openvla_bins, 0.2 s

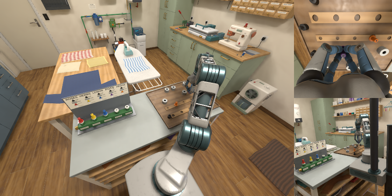R 357 -61 880, 0 69 72, -93 -26 25, 11, tips 0 -14 157, 16 0 157, 0 15 158, -14 0 157. Base. Head -23 46. Camera 704, 0 -70 -72

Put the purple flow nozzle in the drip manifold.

92 133 118 128 128 128 0 128 129 128 126 128 127 128 127 127 129 128 127 128 128 128 128 128
